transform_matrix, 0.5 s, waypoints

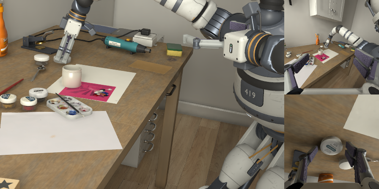R 425 -636 23, 28 -12 -95, 39 92 0, 81. L 337 76 282, 2 -100 -7, -99 -3 10, 120. Camera 919 773 478, -48 -79 -37, -87 49 10
right matrix: -0.874 0.394 0.284 0.425 0.374 0.919 -0.125 -0.636 -0.310 -0.003 -0.951 0.023; gripper: 0.081
left matrix: 0.103 -0.994 0.019 0.337 -0.067 -0.026 -0.997 0.076 0.992 0.102 -0.070 0.282; gripper: 0.120

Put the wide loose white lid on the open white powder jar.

right gripper: 0.055
